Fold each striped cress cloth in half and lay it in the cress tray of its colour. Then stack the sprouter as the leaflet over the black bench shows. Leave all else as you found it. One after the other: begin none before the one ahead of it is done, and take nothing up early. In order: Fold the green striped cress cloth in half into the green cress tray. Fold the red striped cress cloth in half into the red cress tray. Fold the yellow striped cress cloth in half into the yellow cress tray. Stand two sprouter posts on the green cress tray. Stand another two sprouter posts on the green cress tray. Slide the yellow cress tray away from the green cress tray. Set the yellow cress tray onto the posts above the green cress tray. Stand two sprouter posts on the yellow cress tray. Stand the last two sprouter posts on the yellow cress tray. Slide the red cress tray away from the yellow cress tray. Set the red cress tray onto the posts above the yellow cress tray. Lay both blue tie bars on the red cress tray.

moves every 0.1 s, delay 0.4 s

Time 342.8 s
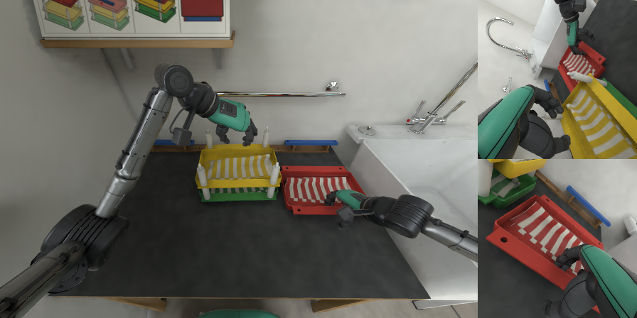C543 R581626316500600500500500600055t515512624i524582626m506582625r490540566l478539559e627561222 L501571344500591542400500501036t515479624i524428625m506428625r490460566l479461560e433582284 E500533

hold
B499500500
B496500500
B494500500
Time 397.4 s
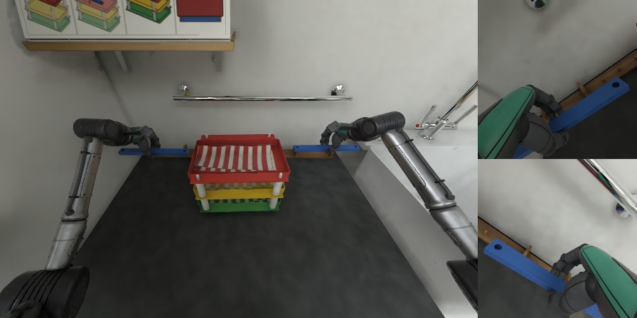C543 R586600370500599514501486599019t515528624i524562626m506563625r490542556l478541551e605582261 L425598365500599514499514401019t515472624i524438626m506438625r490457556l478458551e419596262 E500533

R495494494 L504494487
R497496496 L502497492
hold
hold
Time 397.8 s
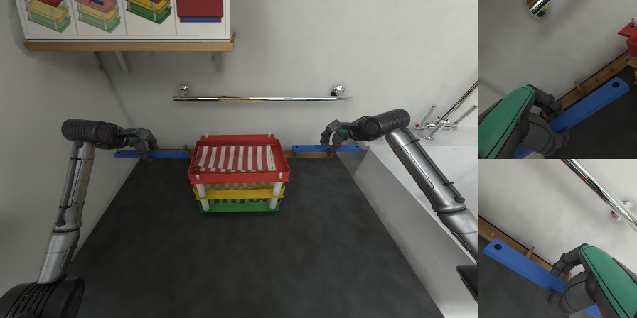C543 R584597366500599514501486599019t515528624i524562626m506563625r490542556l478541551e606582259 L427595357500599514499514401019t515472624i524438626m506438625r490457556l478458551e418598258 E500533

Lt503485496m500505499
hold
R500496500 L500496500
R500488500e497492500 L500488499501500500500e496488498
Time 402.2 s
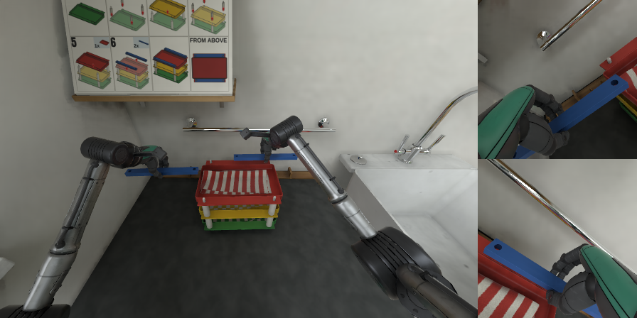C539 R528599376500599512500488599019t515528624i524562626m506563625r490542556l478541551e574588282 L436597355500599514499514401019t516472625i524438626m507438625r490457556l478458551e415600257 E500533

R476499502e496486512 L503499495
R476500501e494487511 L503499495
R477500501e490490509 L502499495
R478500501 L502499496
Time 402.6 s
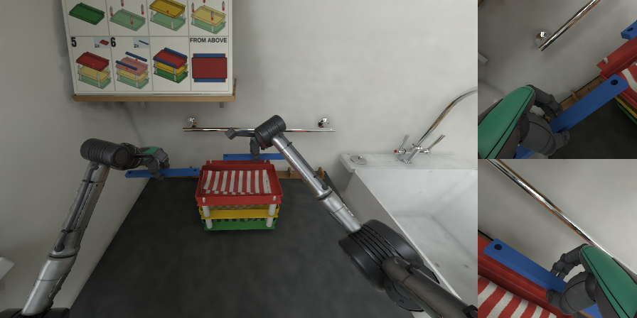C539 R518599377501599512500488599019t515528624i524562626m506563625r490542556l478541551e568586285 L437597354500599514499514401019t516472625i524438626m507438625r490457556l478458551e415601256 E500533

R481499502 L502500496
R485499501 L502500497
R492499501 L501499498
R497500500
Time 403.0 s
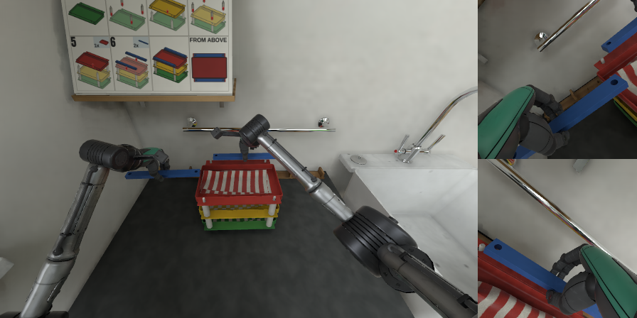C539 R509599378501599512500488599019t515528624i524562626m506563625r490542556l478541551e566581289 L438597352500599514499514401019t516472625i524438626m507438625r490457556l478458551e415601255 E500533

Rt503515496r500501499l500501499
hold
hold
R500500500 Lt502485496m499504498
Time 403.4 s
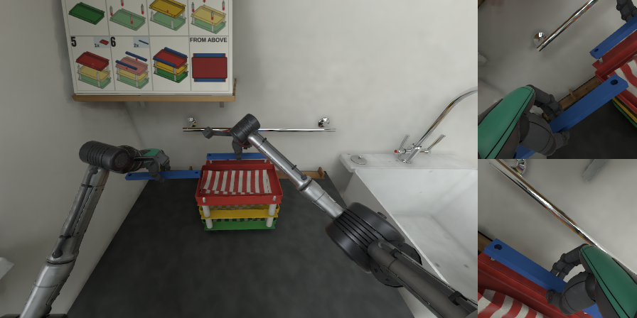C539 R504599378501599512500488599019t515528624i524562626m506563625r490542556l478541551e561580290 L439597351500599514499514401019t516472625i524438626m507438625r490457556l478458551e416601254 E500533

R500502500
R500503500
R500504500501499500500
R500503500
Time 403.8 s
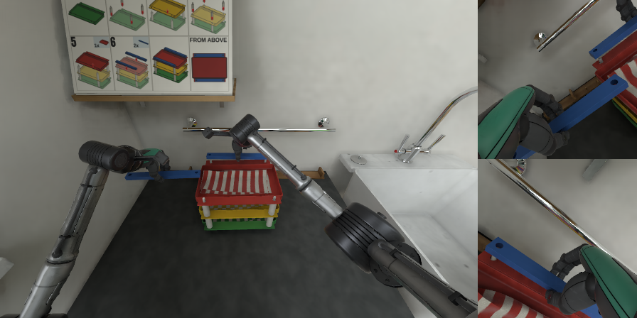C539 R504600378500599512500488599019t516528624i524562626m506562625r490543555l478542551e561580290 L439597351500599514499514401019t516472625i524438626m507438625r490457556l478458551e415601254 E500533

R501503500
hold
hold
hold
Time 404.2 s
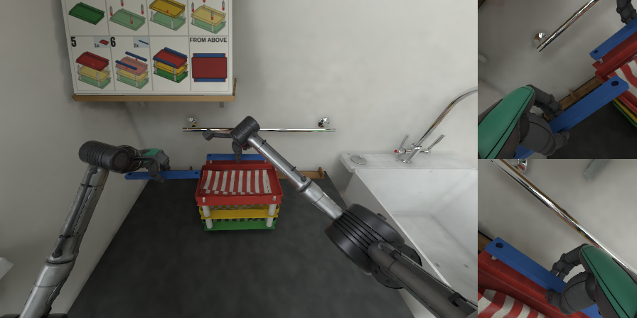C539 R504601379500599513499487599019t516528624i524562626m506562625r490543555l478542551e561581290 L439597351500599514499514401019t516472625i524438626m506438625r490457556l478458551e415601254 E500533

R499500500500499501500
hold
R500501499500498500500t501516496
hold
hold
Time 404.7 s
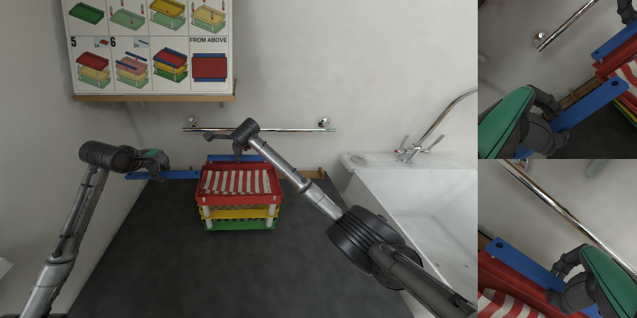C539 R504602379500599513499487599019t516528624i524562626m506562625r490543555l478542551e562581289 L439597351500599514499514401019t516472625i524438626m506438625r490457556l478458551e415601254 E500533

R500499500
hold
hold
R500500500
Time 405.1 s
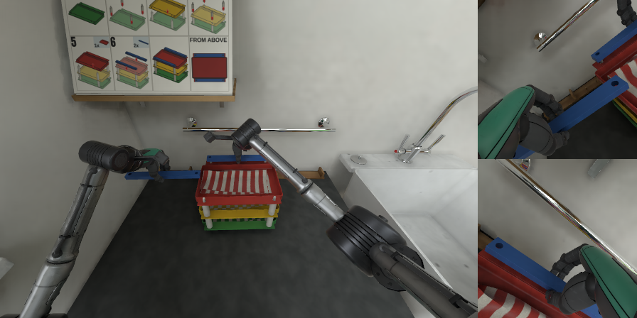C539 R504602378500599513497487599019t516528624i524562626m506563625r490543555l478542551e562581289 L439597351500599514499514401019t516472625i524438626m506438625r490457556l478458551e415601254 E500533

R500501500
R500502500
R500503500
R500503500
R500502500 Lt502485496m500503499
R500501499
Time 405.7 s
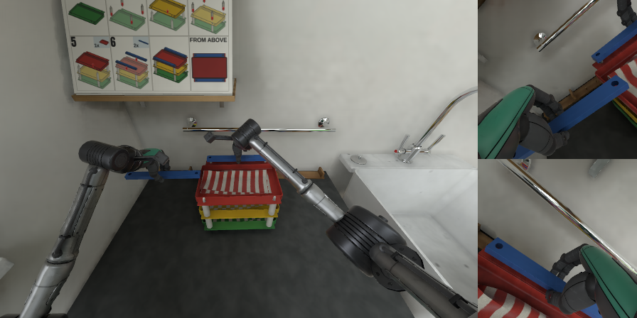C539 R504603379500599513497487599019t516528624i524562626m506563625r490543555l478542551e562581289 L439597351500599514499514401019t516472625i524438626m506438625r490457556l478458551e415601254 E500533

Rt500515495
hold
hold
R501500500
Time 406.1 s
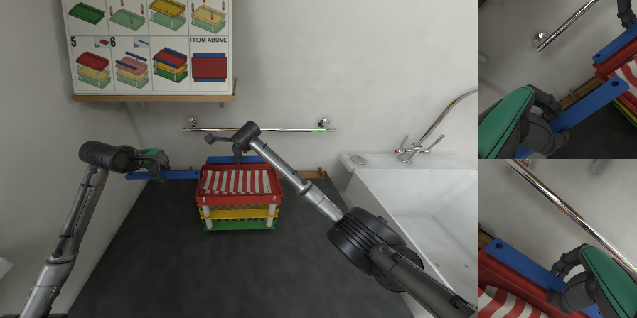C539 R504604379500599513497487599019t516528625i524562626m506563625r490543555l478542551e562582289 L439597351500599514499514401019t515472624i524438626m506438625r490457556l478458551e415601254 E500533

R501502500
R501503500
hold
R500501500
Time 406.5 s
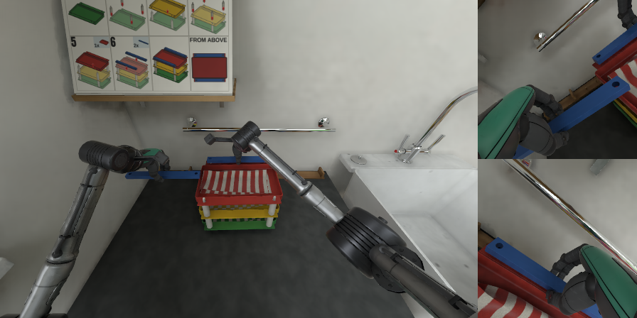C539 R504604379500599513497487599019t515528624i524562626m506563625r490543555l478542551e562582289 L439597351500599514499514401019t515472624i524438626m506437625r490457556l478458551e415601254 E500533

hold
R500500499
hold
hold
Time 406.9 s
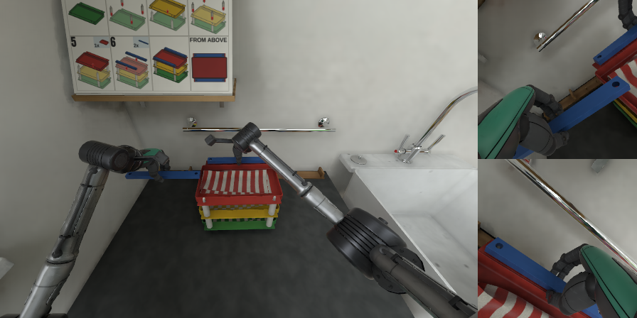C539 R504605379500599513497487599019t515528624i524562626m506563625r490543555l478542551e562582288 L439597351500599514499514401019t515472624i524438626m506437625r490457556l478458551e415601254 E500533

Rt500508499i499496499m500497499
Rt499500500i500499500m500499500
Rt500499500i500501500m500501500
Rt500499500i500502500m500502500
Rt500499500i500502500m500502500
Rt500498500i500503500m500503500
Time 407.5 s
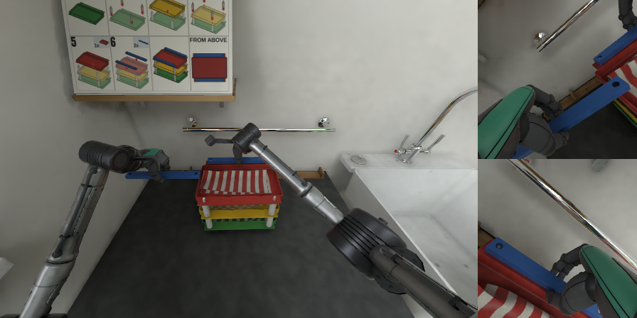C539 R504605379500599513497487599019t515528624i524562626m506563625r490543555l478542551e562582288 L439597351500599514499514401019t515472624i524438626m506437625r490457556l478458551e415601254 E500533

Rt500493500i500507500m500507500r500499504l500498503
Rt500495500l500499503
Rt500498500r500498507l501498505
Rt500501500r500499504l501499503
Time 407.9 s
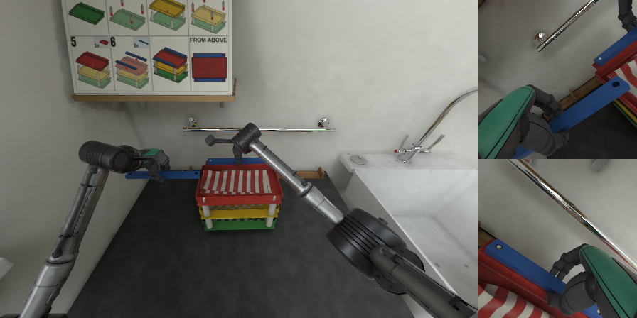C539 R504605379500599513497487599024t515526625i524565626m507565626r490543555l478542551e562582288 L439597351500599514499514401019t515472624i524438626m506437625r490457556l478458551e415601254 E500533

Ri500500499
Rr500500502l500500502
hold
Rr500500502
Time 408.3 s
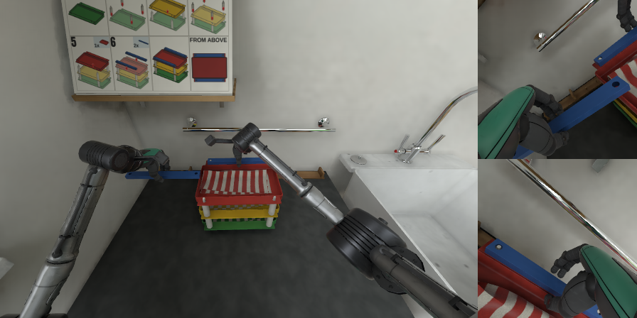C539 R504605379500599513497487599035t515521624i524571626m507571626r490541560l478541554e562582288 L439597351500599514499514401019t515472624i524438626m506437625r490457556l478458551e415601254 E500533

Rr500500502l500500502
R500499500
R500495500
R500491499l501499501
R499487499
R500485499
R500486499
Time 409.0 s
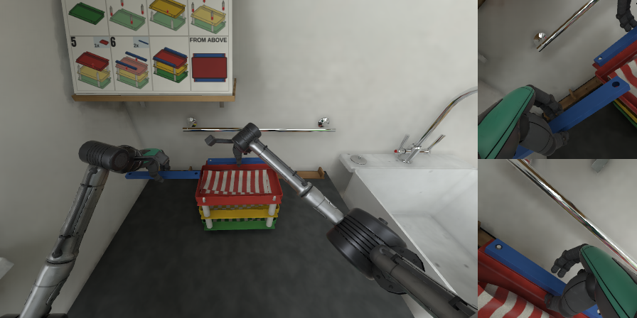C539 R504605379500599513497487599034t515522624i524571625m507572626r490541565l478540559e562582288 L439597351500599514499514401019t515472624i524438626m506437625r490457556l478458551e415601254 E500533

R501489498
R502492498 L501500499
R505494497 L503500498
R509496496 L506499497
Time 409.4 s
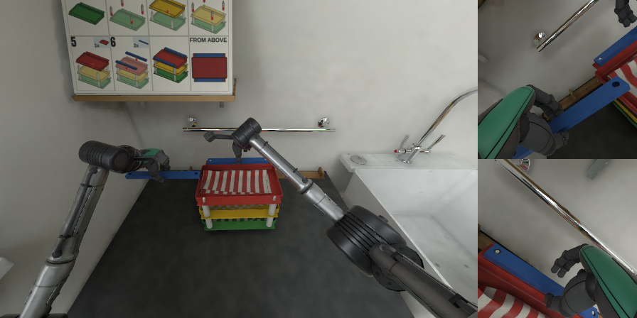C539 R504601379500599513497487599034t515522624i524571625m507572626r490541566l479539560e562581289 L439597351500599514499514401019t515472624i524438626m506437625r490457556l478458551e415601254 E500533

R512497494 L508499496499500500500
R517498493501501500500 L510499496
R520498492 L512499495
R524498491e522504493 L515499494t504485496i497511496
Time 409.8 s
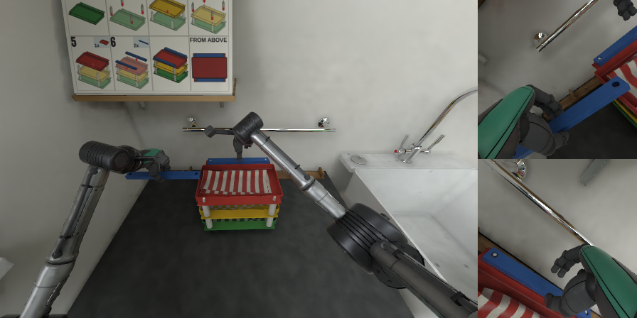C539 R505597378500599513497487599034t515522624i524571625m507572626r490541566l479539560e563580290 L439597351500599514499514401019t515472624i524438626m506437625r490457556l478458551e416601254 E500533

R525497489 L517500492
R528497489 L518500492
R529498488 L518499492499500500500
R530498488500501500500 L519499492
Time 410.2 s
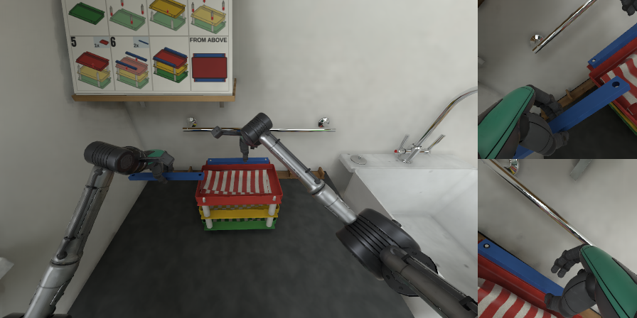C539 R511596375500599514498486599034t515522624i524571625m507572626r490541566l479539560e568583288 L443597349500599513499513401019t515472624i524438626m506437625r490457556l478458551e417602254 E500533

R530499487 L520499492
R530499487 L520499491
R530499486 L520500492
R528499486 L520500492499500500500
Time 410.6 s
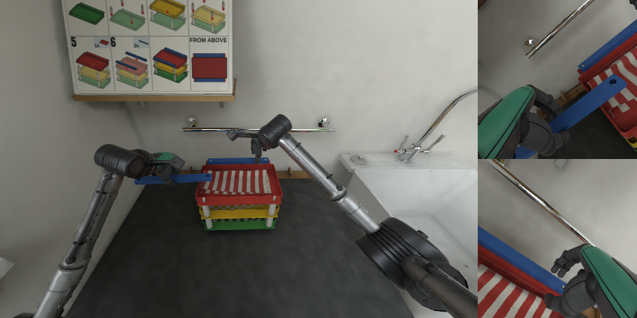C539 R522595371500599514498486599034t515522624i524571625m507572626r490541566l479539560e578585284 L450597346500599513499513401019t516472625i523438625m506438625r490457556l478458551e419603254 E500533

R527499486500501499500 L520499493t502485496
R525500487 L519499494
R523500487e521497485 L517500494
R521500487 L517500494
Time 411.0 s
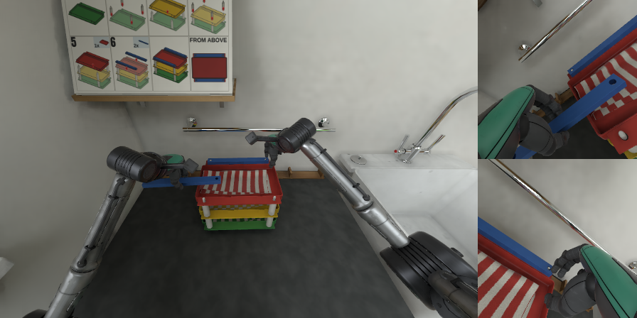C539 R534595365500599514499486599034t515522624i524571625m507572626r490541566l479539560e587586277 L458597343500599513499513401019t516472625i523438625m506438625r490457556l478458551e422604255 E500533

R520499486 L517499494
R520500485 L518499495499500500500
R520500485 L518500495
R520500485 L518500496
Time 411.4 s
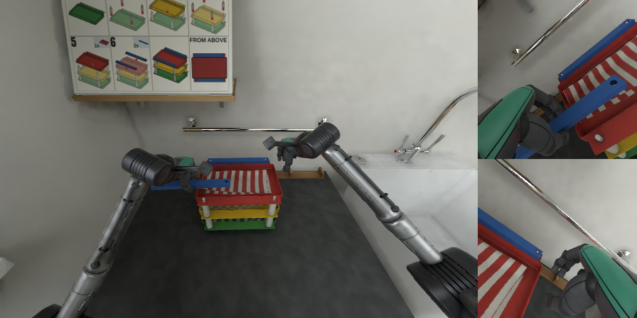C539 R544595360500599515499485599034t515522624i524571625m507572626r490541566l479539560e596587271 L466597340500599512499512401019t515472624i523438625m506438625r490457556l478458551e426605256 E500533

R519500485 L518500495
R519500484500501500500 L518499495
R519500484 L518500495499499500500
R519501483 L518500496
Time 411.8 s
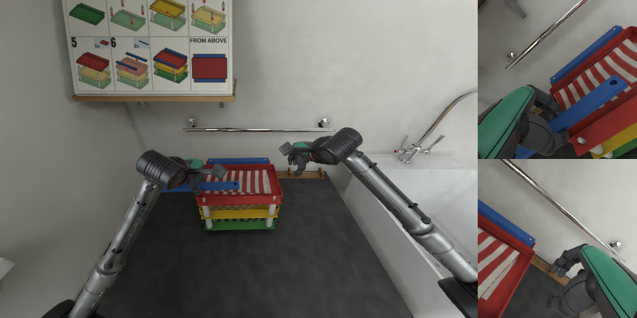C539 R552595354500599515499485599034t515522624i524571625m507572626r490541566l479539560e603586264 L473598338500599511499511401019t515472624i523438625m506438625r490457556l478458551e429606258 E500533

R519501483 L519500496
R518501482 L519499496t501486496e504497509
R518500482e518485476 L520499496e498494512
R518501482e518483475 L519500496e500494512
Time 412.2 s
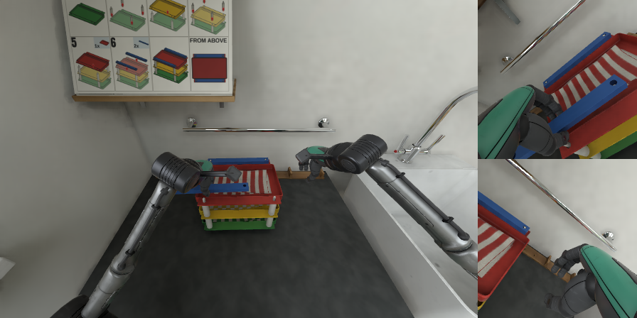C539 R560595347500599515500485599034t515522624i524571625m507572626r490541566l479539560e610584255 L480598336500599511500511401019t515472624i523438625m506438625r490457556l478458551e433606259 E500533

R518500482e517482474 L519500496499500500500e503494512
R517501481 L520500496e503494513
R517501480 L520500497e504494512
R516502481499501500500 L519500497e504494511
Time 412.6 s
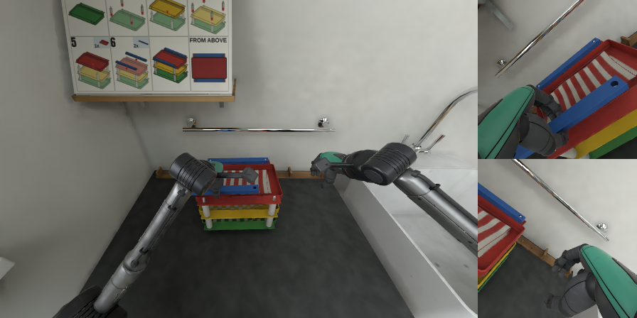C539 R567595340500599515500485599034t515522624i524571625m507572626r490541566l479539560e617580245 L488598335500599510500510401019t514472624i523438625m506438625r490457556l478458551e435605262 E500533

R515501482 L518500497e502492512
R513501484 L515499497e501492512
R511501487500500499500 L512500498499500500500e502494510
R507501492 L507500499e502497506
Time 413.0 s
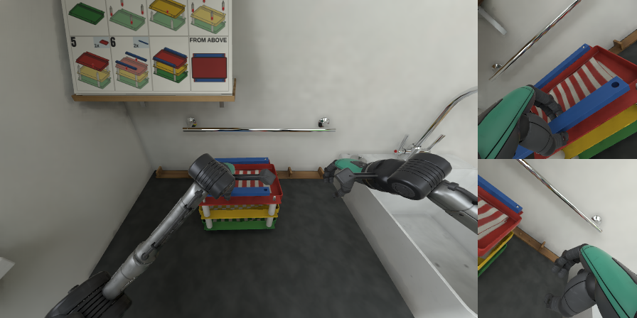C539 R574596332500599515500485599034t515522624i524571625m507572626r490541566l479539560e623573234 L496598333500600510500510400019t514472624i523438625m506438625r490457556l478458551e437602267 E500533

Lt504485496i499510497
L500499500
hold
hold
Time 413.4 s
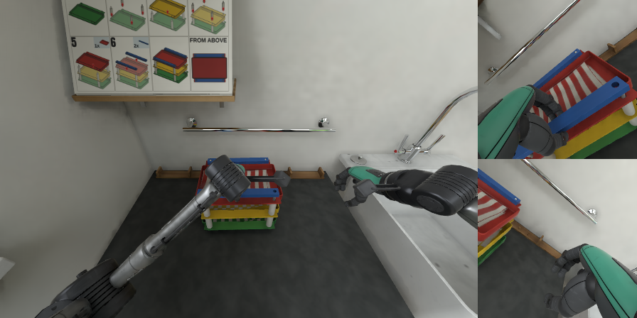C539 R579596326500599515501485599034t515522624i524571625m507572626r490541566l479539560e623574224 L502598332499600509501509400019t514472624i523438625m506438625r490457556l478458551e438599272 E500533

L500502500500500499500
L499505500500501499500
L498507500500501499500
L498506500
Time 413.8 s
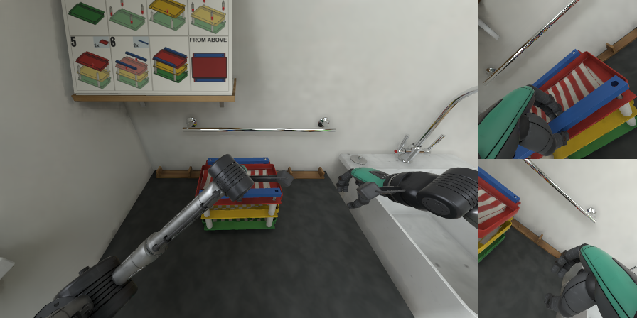C539 R580596325500599514501486599034t515522624i524571625m507572626r490541566l479539560e622575223 L503598332500600509501509400020t515472624i523438625m506438625r490457556l478458551e438599272 E500533

L499504500
hold
hold
hold
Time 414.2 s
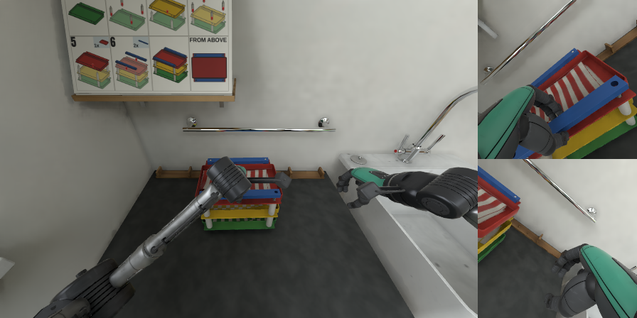C539 R580596325500599514501486599034t515522624i524571625m507572626r490541566l479539560e622575223 L502600332501600509500509400020t515472624i523438625m506438625r490457556l478458551e437600271 E500533

hold
L500499500500501500500
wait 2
L500500500
hold
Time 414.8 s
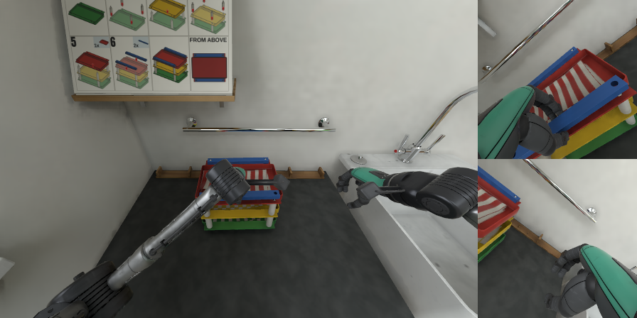C539 R580596325500599514501486599034t515522624i524571625m507572626r490541566l479539560e622575223 L502601332501600509500509400020t515472624i523438625m506438625r490457556l478458551e436600270 E500533

hold
L500501500
L500502500
L500503500
L500503500t502485496
L500503500
L500502500
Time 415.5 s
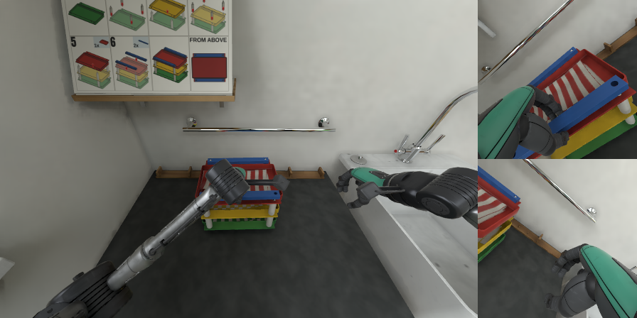C539 R580596325500599514501486599034t515522624i524571625m507572626r490541566l479539560e622575223 L502601332501600509499509400020t515472624i523438625m506438625r490457556l478458551e436600270 E500533

hold
L499501500
hold
hold
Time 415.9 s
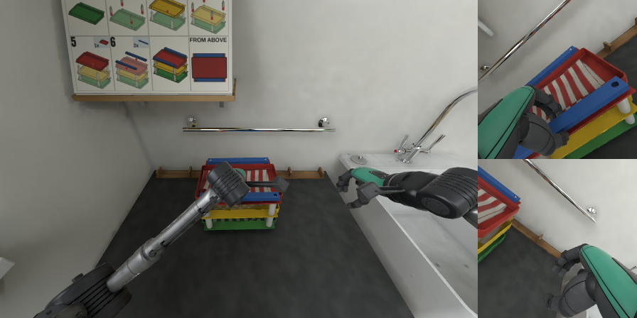C539 R580596325500599514501486599034t515522624i524571625m507572626r490541566l479539560e622575223 L502603332501600509499509400019t515472624i523438625m506438625r490457556l478458551e436600270 E500533

hold
L500500499
L500502499
L501503500
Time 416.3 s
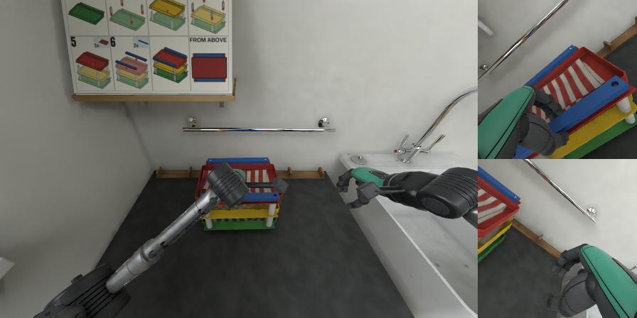C539 R580596325500599514501486599034t515522624i524571625m507572626r490541566l479539560e622575223 L502603332501600509499509400019t515472624i523438625m506438625r490457556l478458551e436601269 E500533

L500503500
hold
hold
hold
Lt501493499i499505499m500501500
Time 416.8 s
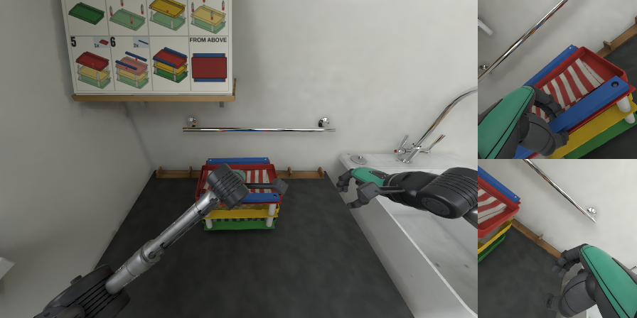C539 R580596325500599514501486599034t515522624i524571625m507572626r490541566l479539560e622575223 L502604332501600509499509400019t515472624i523438625m506438625r490457556l478458551e436601269 E500533

Lt500499500i500500501m500500501
Lt500501500i500499500m500499500
Lt500501500i500498500m500498500
Lt500502499i500498499m500497500
L500502500t500502500i500497500m500496501
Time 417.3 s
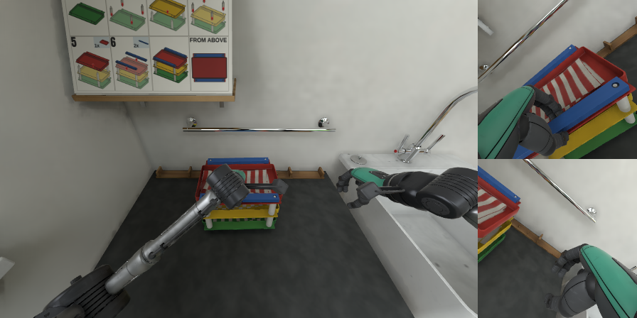C539 R580596325500599514501486599034t515522624i524571625m507572626r490541566l479539560e622575223 L502604332501600509499509400020t515473624i523438626m506438625r490457556l478458551e436601269 E500533

Lt501506500i500493500m500490501r500502504l500501503
Lt501503500m500489501r500501503
Lr500502507l501502506
Lt500499500m500499500r500501504l501500504
